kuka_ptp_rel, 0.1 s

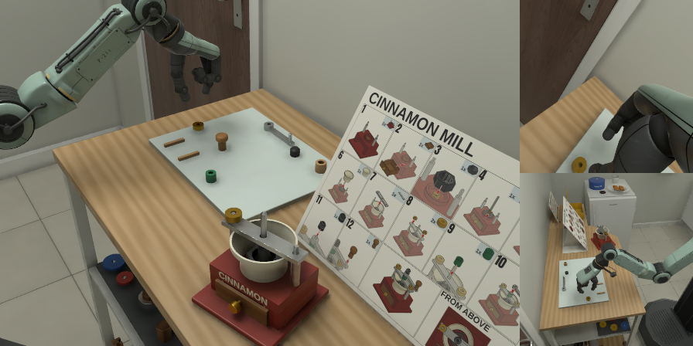R joints 14 30 97 9 -91 -13, 717 -105 111, -1 0 -100, 100 3 -1, 23, tips 19 27 149, 20 85 150, 8 52 90, -14 48 80. Torso joints 588. Base. Camera 47 -1087 668, 55 63 -55, 75 -66 0

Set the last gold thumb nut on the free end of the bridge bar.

PTP_REL {A1 0.03, A2 -0.25, A3 -0.20, A4 0.01, A5 0.44, A6 -0.10}
GRIP(22.5)
